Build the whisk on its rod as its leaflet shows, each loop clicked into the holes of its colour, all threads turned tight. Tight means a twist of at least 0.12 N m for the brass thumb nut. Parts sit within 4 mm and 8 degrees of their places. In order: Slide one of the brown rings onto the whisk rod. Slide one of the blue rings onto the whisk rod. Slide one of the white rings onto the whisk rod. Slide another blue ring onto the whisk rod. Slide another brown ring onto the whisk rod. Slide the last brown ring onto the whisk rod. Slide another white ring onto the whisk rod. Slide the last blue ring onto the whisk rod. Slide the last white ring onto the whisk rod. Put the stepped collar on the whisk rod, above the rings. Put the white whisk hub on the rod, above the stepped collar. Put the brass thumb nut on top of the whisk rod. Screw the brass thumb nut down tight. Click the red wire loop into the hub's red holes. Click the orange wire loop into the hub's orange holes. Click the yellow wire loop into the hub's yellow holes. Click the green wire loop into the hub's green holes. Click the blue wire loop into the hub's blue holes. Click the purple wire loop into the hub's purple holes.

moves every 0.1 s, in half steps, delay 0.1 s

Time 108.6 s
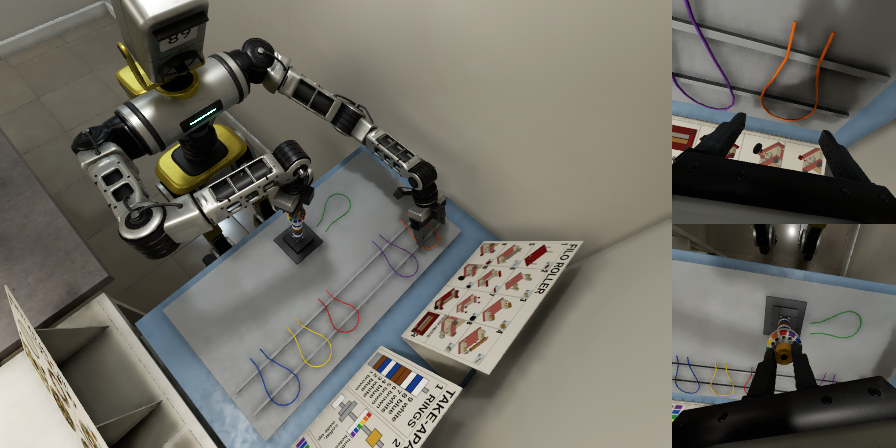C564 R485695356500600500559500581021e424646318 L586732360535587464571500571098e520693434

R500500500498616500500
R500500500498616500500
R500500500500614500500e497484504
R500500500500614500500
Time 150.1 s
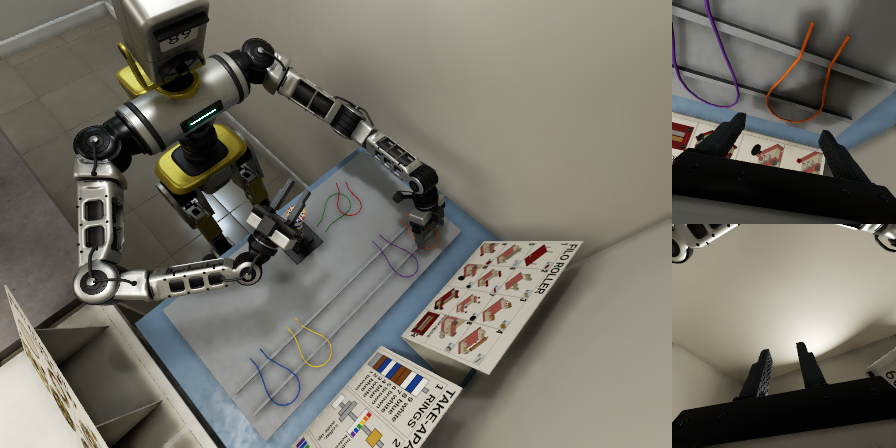C564 R492655350556452568422498563054e390677301 L584732357532590471561504579098e518689424

R572420447492538511540 L434502495511450529500
R572420445491540513500 L413502518511452529500
R573428441493542515500 L409504539510462524500
R570438434495542517500 L410502552507474518500
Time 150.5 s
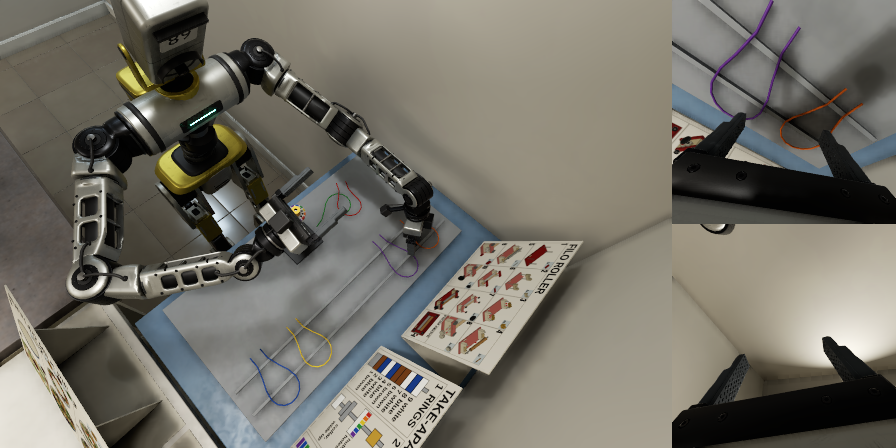C564 R507638338577462551444497583098e395666301 L569733357519597488527506596098e516692423

R569462416496548522500 L407504561506480513500
R567490399497554526500 L402502564506480513500e493554568
R557518387498556530500 L401502566504480513500e500534573
R547540383499556535500 L403502567504480513500e511512582
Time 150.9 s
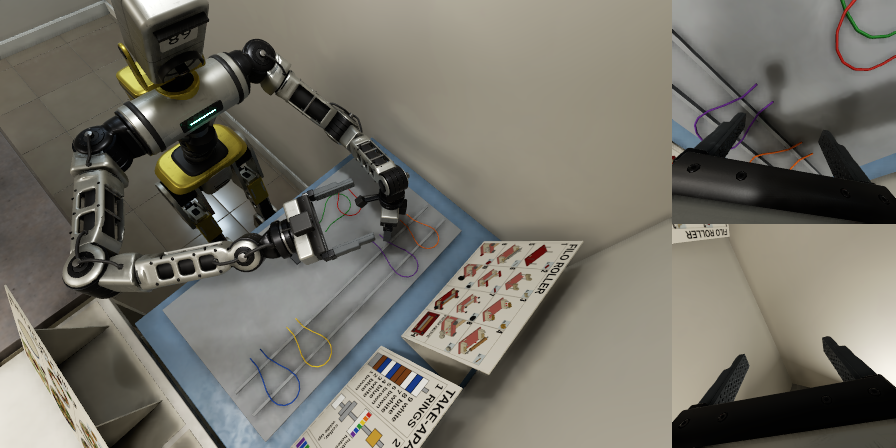C564 R522632318596478520478493597098e399656302 L548733370511599494510505599098e515704439

R532556386503552537500 L403502567506482513500e515496580
R517568391506550540500 L404502563505482515500e514488572
R502570407508544540500 L421502552504486513500e511484559
R492568425509536536500 L444502538504490509500e508484542
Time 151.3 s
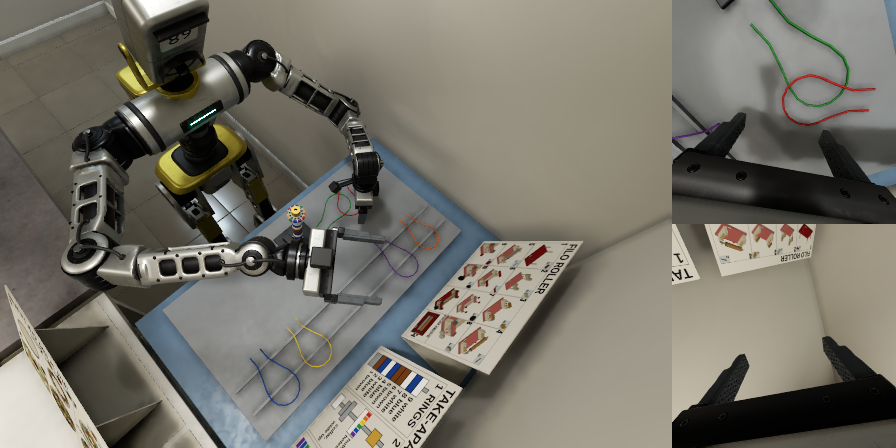C564 R528644294598506482519490598098e403648305 L527733384503600498495502600098e518702454

R484570434512532535500 L467502522e506490522
R479580439513530537500 L486500508501500504500
R472594448513528537500 L498500502
R468608457515526538500
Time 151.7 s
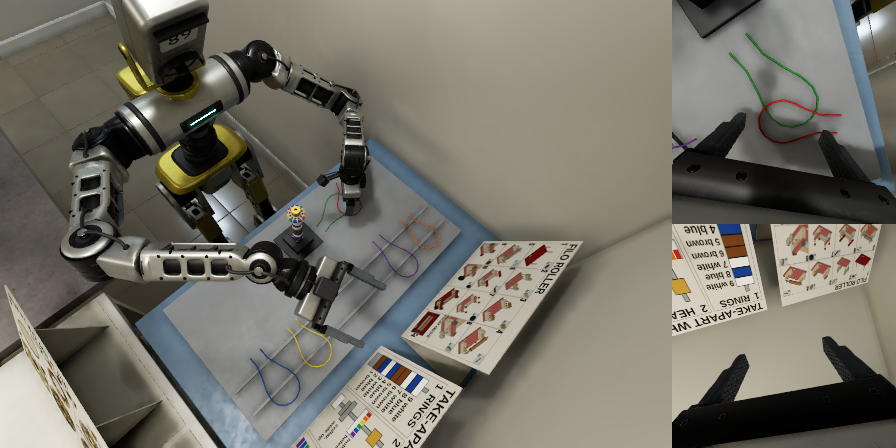C564 R524661280585535461545490589098e405645307 L522733388500600500492500600098e519701457

R463618470515520536500
R462620486516514532500
R462620495517512528500
R464618499515512527500e508526500
